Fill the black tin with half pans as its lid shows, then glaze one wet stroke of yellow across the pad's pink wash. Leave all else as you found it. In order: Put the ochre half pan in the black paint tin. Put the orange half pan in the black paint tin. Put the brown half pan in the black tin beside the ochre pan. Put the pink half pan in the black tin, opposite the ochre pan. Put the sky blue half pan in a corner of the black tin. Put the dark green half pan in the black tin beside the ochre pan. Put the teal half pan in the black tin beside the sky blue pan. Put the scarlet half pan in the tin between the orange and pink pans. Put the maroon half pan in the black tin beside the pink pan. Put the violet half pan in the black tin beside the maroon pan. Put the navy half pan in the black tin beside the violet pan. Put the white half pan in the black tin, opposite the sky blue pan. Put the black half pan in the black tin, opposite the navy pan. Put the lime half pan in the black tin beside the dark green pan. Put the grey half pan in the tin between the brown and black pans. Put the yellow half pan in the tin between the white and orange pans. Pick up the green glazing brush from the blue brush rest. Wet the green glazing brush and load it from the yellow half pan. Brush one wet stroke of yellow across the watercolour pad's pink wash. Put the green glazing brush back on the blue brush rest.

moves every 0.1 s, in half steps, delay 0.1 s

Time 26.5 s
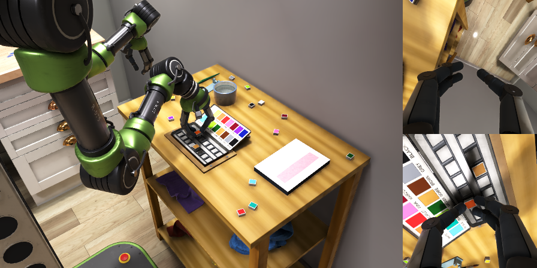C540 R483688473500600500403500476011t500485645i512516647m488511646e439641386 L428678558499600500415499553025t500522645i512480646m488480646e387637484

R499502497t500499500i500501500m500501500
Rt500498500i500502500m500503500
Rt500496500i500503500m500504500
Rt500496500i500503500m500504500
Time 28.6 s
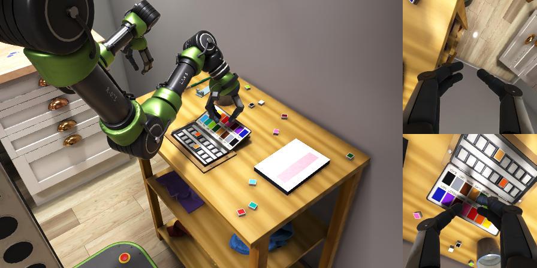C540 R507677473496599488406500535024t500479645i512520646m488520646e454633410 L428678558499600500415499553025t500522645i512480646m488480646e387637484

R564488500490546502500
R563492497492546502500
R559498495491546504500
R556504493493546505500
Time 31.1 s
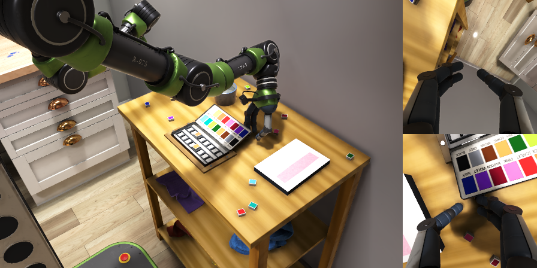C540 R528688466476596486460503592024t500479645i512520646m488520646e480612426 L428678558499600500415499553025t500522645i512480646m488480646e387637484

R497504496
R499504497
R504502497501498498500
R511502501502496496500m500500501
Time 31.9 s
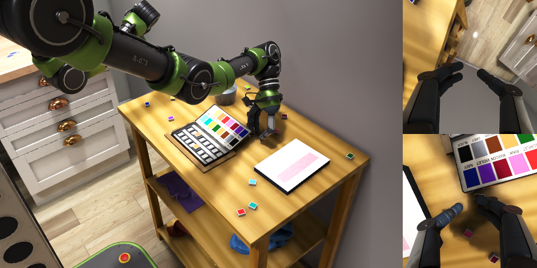C540 R532689467479597488455501590024t500479645i512519646m488520647e482610427 L428678558499600500415499553025t500522645i512480646m488480646e387637484

R531500505506490494500i500503502
R523500503505492496500
R513502500
hold
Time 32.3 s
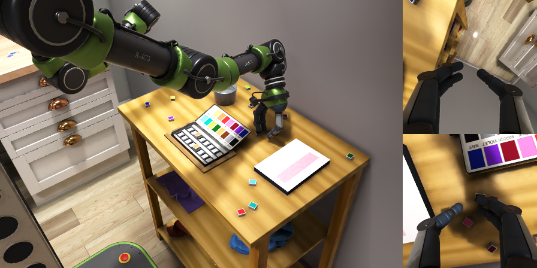C540 R537689469481598490451500587024t500479645i512520647m488520647e484608428 L428678558499600500415500553025t500522645i512480646m488480646e387637484

Ri500503501
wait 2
R500498496
R499494497
R496486498502502496500i500503501
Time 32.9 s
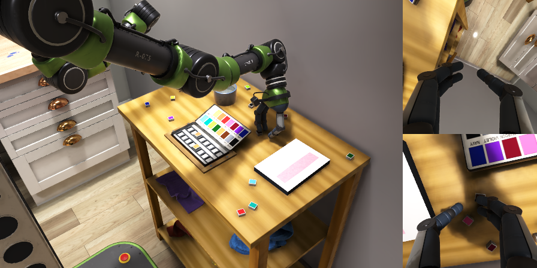C540 R537689469481598490451500587025t500479645i512521647m488520647e484608428 L428678558499600500415499553025t500522645i512480646m488480646e387637484

R490480502505506491500
R479480505508510484500i500499500
R469484506510514476500i500498499
R467492507511516474500
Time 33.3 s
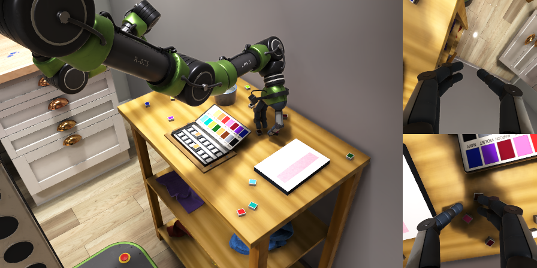C540 R536686470487599494454500589025t500479645i512522647m488520647e477616424 L428678558499600500415499553025t500522645i512480646m488480646e387637484

R471498507510514476500
R482506504507510486500
R490510502504504493500
R496508498
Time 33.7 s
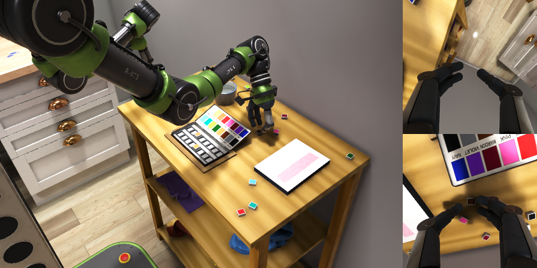C540 R532686471499600499461500592025t500479645i512521646m488520647e472622420 L428678558499600500415500553025t500522645i512480646m488480646e387637484

R499506497
R499502497
hold
hold
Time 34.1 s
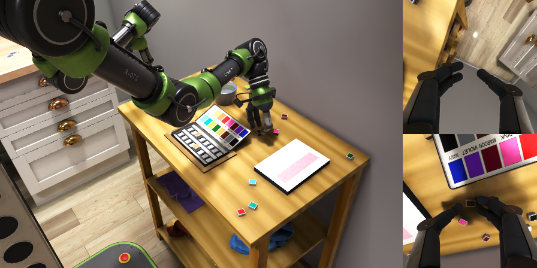C540 R532687471500600500461500592025t500479645i512521646m488520647e471622420 L428678558499600500415499553025t500522645i512480646m488480646e387637484

hold
R499500497
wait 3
R500500500500506500500
R499502502500510500500
R501506503
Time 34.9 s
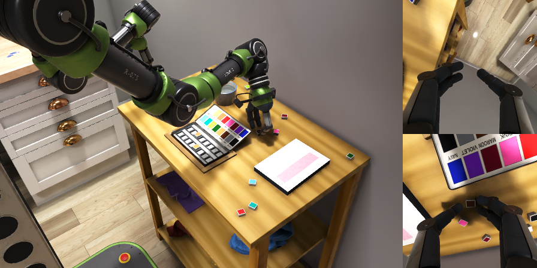C540 R532688472500600500463500593025t500479645i512521646m488520647e471622420 L428678558499600500415499553025t500522645i512480646m488480646e387637484

R500512500500506500500
R500514500
R499514497t500503500i500496500m500495499
Rt500504500i500495500
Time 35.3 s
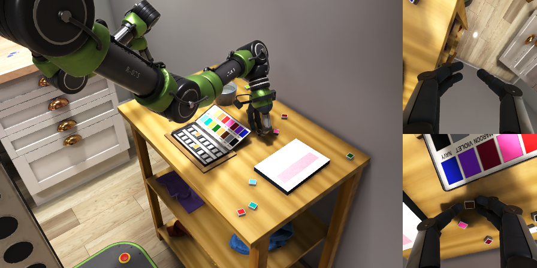C540 R532690472500600500466500594023t500479645i512520646m488519647e473620422 L428678558499600500415499553025t500522645i512480646m488480646e387637484

R497506496t500504500m500495500
Rt500504500i500495500m500496500
Rt500502500i500499500m500500501
Rt500502499i500498499m500499499
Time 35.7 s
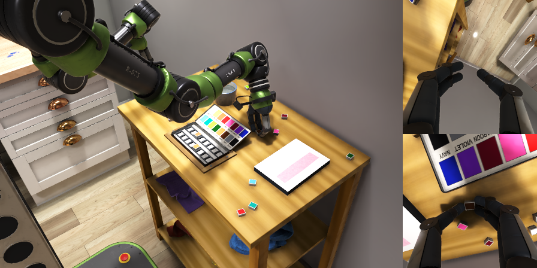C540 R532691472500600500466500594016t500483645i512516647m488515647e473620422 L428678558499600500415499553025t500522645i512480646m488480646e387637484

Rt500503499i500498499m500498499
Rt500504499i500496499m500497499
R499500497
R499492497
R499484497
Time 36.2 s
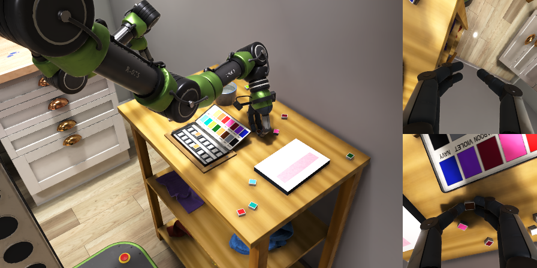C540 R532691472500600500466500594015t500483645i512515646m488515646e473620422 L428678558499600500415499553025t500522645i512480646m488480646e387637484

R496472498500496500500
R491462495500490500500
R485452494500476500500
R476446490500466500500
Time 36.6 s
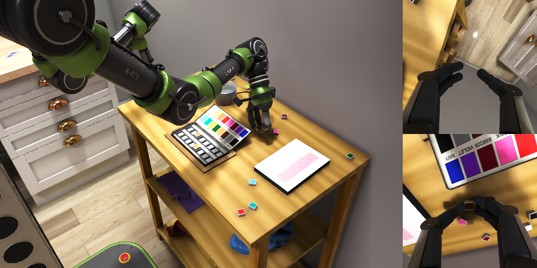C540 R531685472500600500461500592015t500483645i512515646m488515646e471622420 L428678558499600500415499553025t500522645i512480646m488480646e387637484

R470448489500458500500
R466454487500454500500
R465466486500452500500
R463476485500452500500
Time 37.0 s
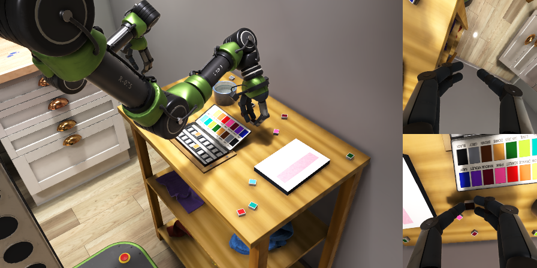C540 R525677470500600500437500578015t500483645i512515646m488515646e464628414 L428678558499600500415499553025t500522645i512480646m488480646e387637484

R462484482500454500500
R460490481500454500500
R458496480500454500500
R457500479500454500500
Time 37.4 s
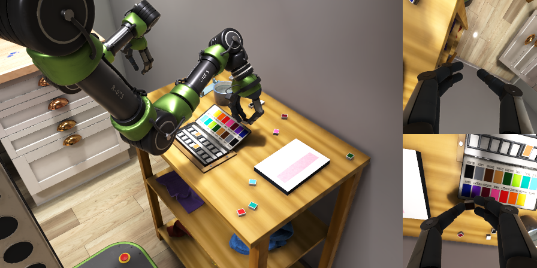C540 R519675467500600500418500557015t500483645i512515646m488515646e457634406 L428678558499600500415499553025t500522645i512480646m488480646e387637484

R456504481500454500500
R456506481500454500500
R457508479500454500500
R455510478502454501500
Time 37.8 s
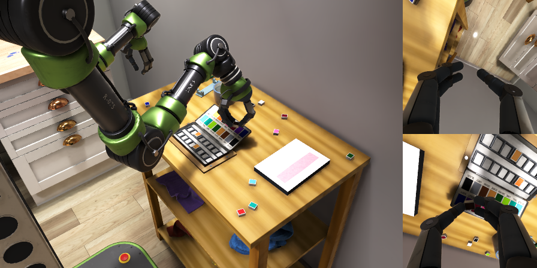C540 R511676464500600500405500532015t500483645i512515646m488515646e450638398 L428678558499600500415499553025t500522645i512480646m488480646e387637484

R455512478502452501500
R455512478500452500500
R455512478500454500500
R455512478500454500500
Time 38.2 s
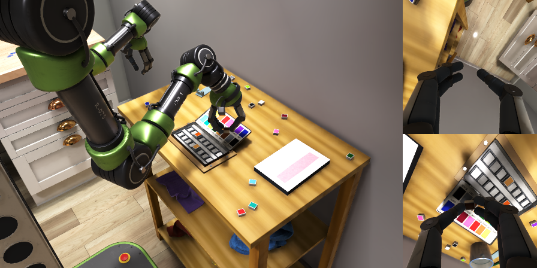C540 R503678461500600500400500504015t500483645i512515646m488515646e443640388 L428678558499600500415499553025t500522645i512480646m488480646e387637484

R455512478502454501500
R455512478502454501500
R453514477502454501500
R453514477500454500500
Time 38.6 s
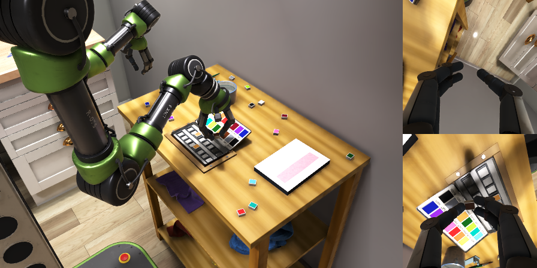C540 R495680457500600500403500476015t500483645i512515646m488515646e438642378 L428678558499600500415499553025t500522645i512480646m488480646e387637484

R455514478500454500500
R457514479500454500500
R458516480500458500500
R464516483500464500500
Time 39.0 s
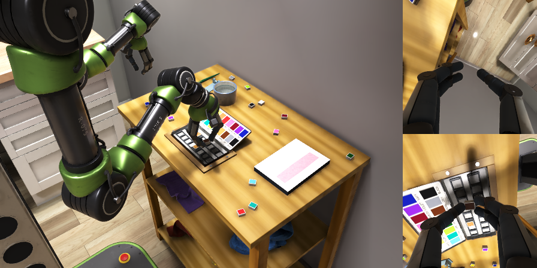C540 R488683454500600500413500450015t500483645i512515646m488515646e433642369 L428678558499600500415499553025t500522645i512480646m488480646e388637484

R477516488502476501500
R489512494
R497510496
R498506499
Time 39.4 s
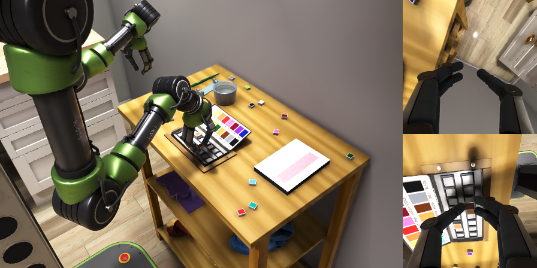C540 R485685452500600500419500442015t500483645i512515646m488515646e431641366 L428678558499600500415499553025t500522645i512480646m488480646e388637484

hold
hold
R499500497
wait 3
R498504499500502500500
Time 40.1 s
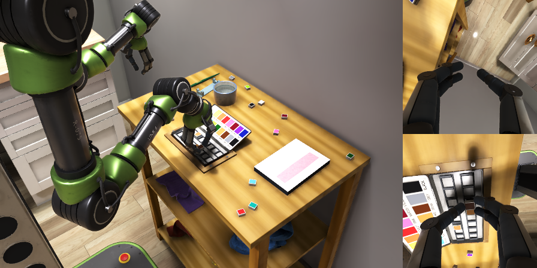C540 R485686452500600500419500442015t500483645i512515646m488515646e431641366 L428678558499600500415499553025t500522645i512480646m488480646e388637484

R498506499500504500500
R500508500
R500508500498504499500
R498508499
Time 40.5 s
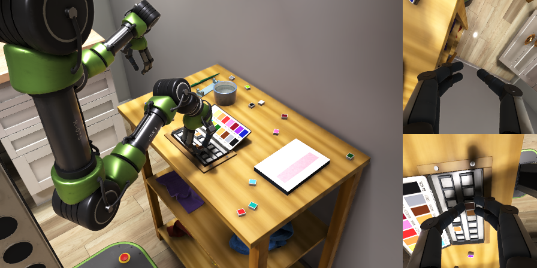C540 R485687453500600500418500443015t500483645i512515646m488515646e431641366 L428678558499600500415499553025t500522645i512480646m488480646e388637484

Rt500503499i500498499
R499502497t500501500i500499500m500499500
R499502497t500499500i500501500m500501500
Rt500498500i500502500m500502500
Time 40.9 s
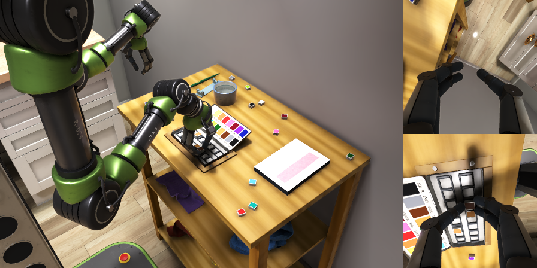C540 R485688453500600499417500444016t500483645i512516647m488515647e432641366 L428678558499600500415499553025t500522645i512480646m488480646e388637484

Rt500497500i500503500m500503500
hold
Rt500499500
Ri500502500
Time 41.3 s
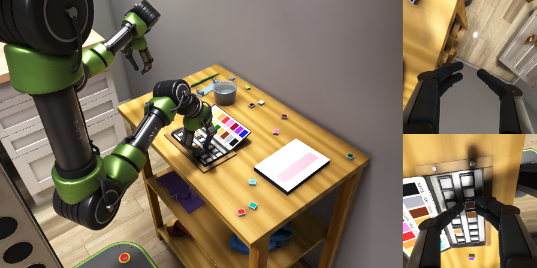C540 R485689453500600499417499444020t500480645i512518646m488518647e432641366 L428678558499600500415499553025t500522645i512480646m488480646e388637484

Ri500502500
Ri500502500
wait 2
R498492499
R501482498t500499500i500503501m500501500
R504474500m500502500
R512470502502502501500i500501500
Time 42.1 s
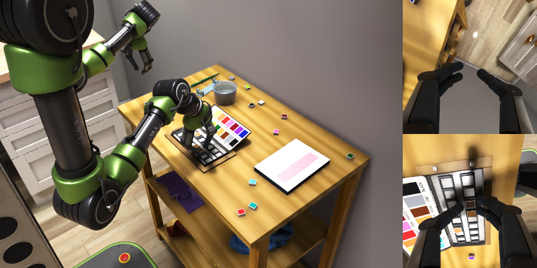C540 R485688453500600499417500444022t500480645i512520646m488518647e432641366 L428678558499600500415499553025t500522645i512480646m488480646e388637484

R528472506502506501500t500499500
R549472510500512500500
R576472520501518498500
R598470525501524498500
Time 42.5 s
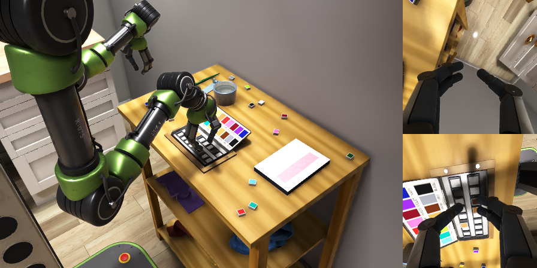C540 R491682454499600500415500448024t500479645i512521647m488520647e435642372 L428678558499600500415499553025t500522645i512480646m488480646e388637484

R616468530500528500500
R624468532498530499500
R628472532498530499500
R627482533501530498500
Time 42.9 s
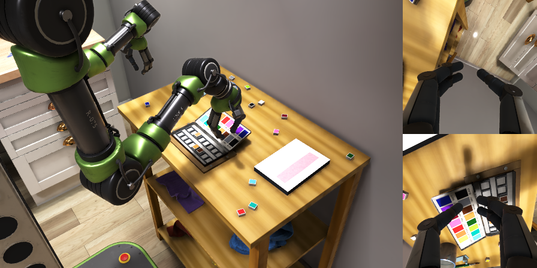C540 R508678459499600500408499460024t500479645i512521646m488520647e442641384 L428678558499600500415499553025t500522645i512480646m488480646e388637484

R627500533501532498500
R622518535501532498500
R607534532501528498500
R587542528501524498500
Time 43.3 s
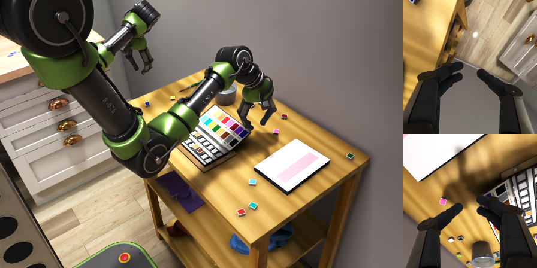C540 R533678466499600500402499481024t500479645i512521646m488520647e460635401 L428678558499600500415499553025t500522645i512480646m488480646e387637484

R561542521501518498500
R542536515501514498500
R521526507
R508518502
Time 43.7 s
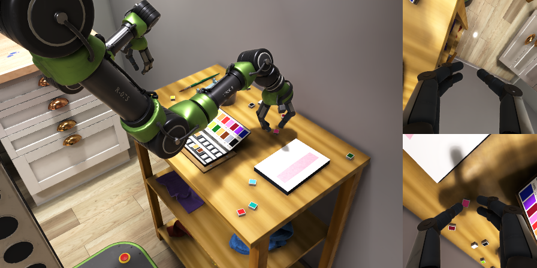C540 R544685470499600500400499492024t500479645i512521646m488520647e467631406 L428678558499600500415499553025t500522645i512480646m488480646e387637484

R501510498
R498506499
hold
R498502499
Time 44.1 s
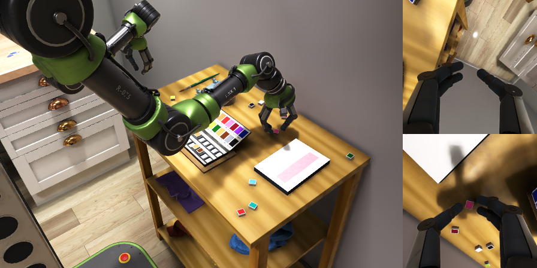C540 R545687470500600500400500492024t500479645i512521646m488520647e467631406 L428678558499600500415499553025t500522645i512480646m488480646e387637484

hold
hold
hold
R499506497
R500512496
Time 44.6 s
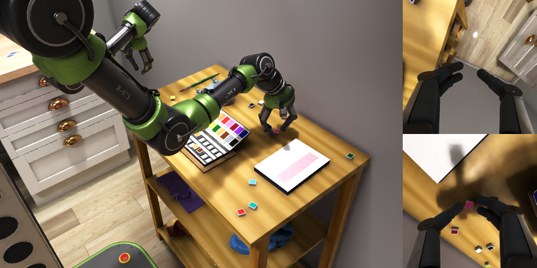C540 R545687470500600500400500492024t500479645i512521646m488520647e467630406 L428678558499600500415499553025t500522645i512480646m488480646e387637484

R500516496
R499514497t500504500i500496500m500496500
R499510497t500505500i500495500m500495500
R499506497t500505500m500495500
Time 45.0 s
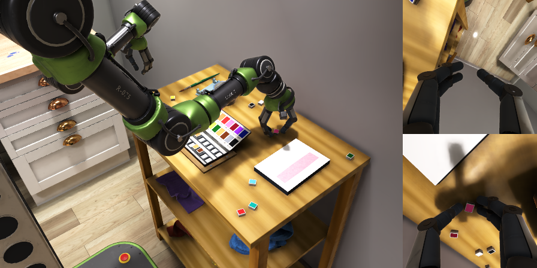C540 R545690470500600500400500492021t500480646i512519647m488518647e467631406 L428678558499600500415499553025t500522645i512480646m488480646e387637484

Rt500505500i500495500m500495500
Rt500505500i500495500m500495500
Rt500501500i500499500m500499500
R498502499t500504498i500498499m500497499
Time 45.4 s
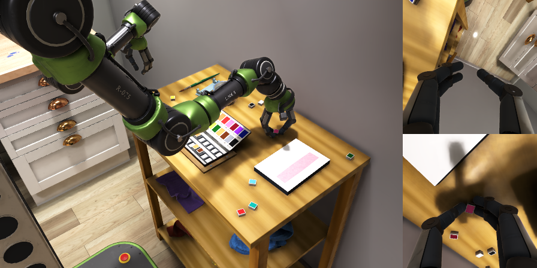C540 R545691470500600500400500492012t500485646i512514647m488514647e467630406 L428678558499600500415499553025t500522645i512480646m488480646e387637484

hold
R498500499t500505498i500497499m500496498
R498492499t500504499m500496499
R498484499
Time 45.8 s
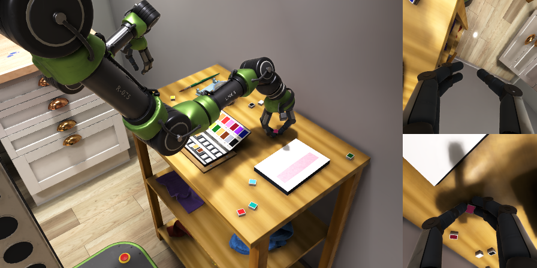C540 R545691470500600500400500492009t500486645i512512646m488513646e467630406 L428678558499600500415499553025t500522645i512480646m488480646e387637484

R495474497498502499500m500495499
R488466496500504500500t500502499
R475460496500508500500
R458456494500514500500
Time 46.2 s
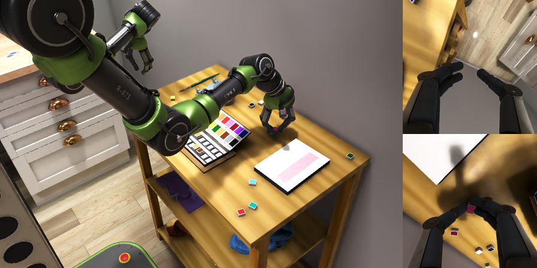C540 R544686470500600500400500494008t500487645i512511645m488514647e466631406 L428678558499600500415499553025t500522645i512480646m488480646e387637484

R435450490500522500500
R416446487500528500500
R397454484499532502500
R385466482499536502500
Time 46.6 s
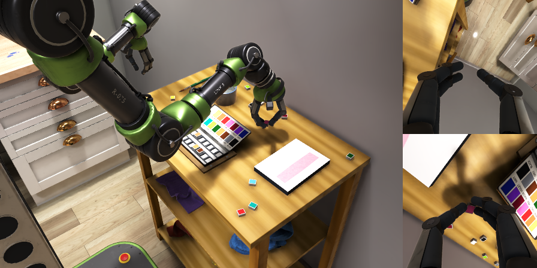C540 R533678468500600500400500507008t500486645i512510645m488514647e459634403 L428678558499600500415499553025t500522645i512480646m488480646e387637484

R377488480499538502500
R375508479499538502500
R376526477499538502500
R378534478499538502500
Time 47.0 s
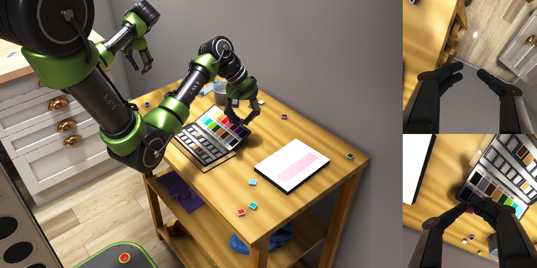C540 R512676465500600500404500529008t500486645i512510645m488514647e449638397 L428678558499600500415499553025t500522645i512480646m488480646e387637484

R390536480500534500500
R406532482500530500500
R431528486499522502500
R451522490499516502500
